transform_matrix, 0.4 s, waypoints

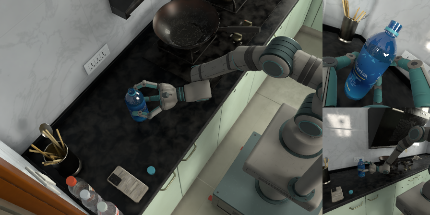R 661 233 916, 76 65 -6, 65 -76 -1, 74, tips 0 -60 179, 31 25 177, -32 26 177. Camera 59 656 2047, 37 -35 -86, -80 -60 -10
matrix: 0.048 0.653 0.756 0.661 0.034 -0.758 0.652 0.233 0.998 -0.006 -0.059 0.916; gripper: 0.074; thumb: 0.000 -0.060 0.179; index: 0.031 0.025 0.177; middle: -0.032 0.026 0.177

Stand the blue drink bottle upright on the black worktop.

matrix: 0.049 0.657 0.752 0.661 0.034 -0.754 0.657 0.232 0.998 -0.007 -0.059 0.901; gripper: 0.059; thumb: 0.000 -0.042 0.176; index: 0.023 0.014 0.173; middle: -0.025 0.015 0.173
